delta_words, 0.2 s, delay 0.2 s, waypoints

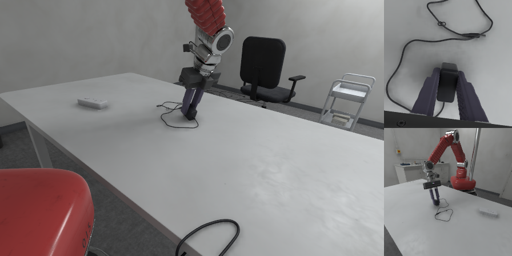R 3 276 690, -23 93 30, 79 0 61, 27. Camera 311, 3 45 89, 100 -6 0

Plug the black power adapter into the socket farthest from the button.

R left 6 up 28 away 1 tipaway 0 close 11
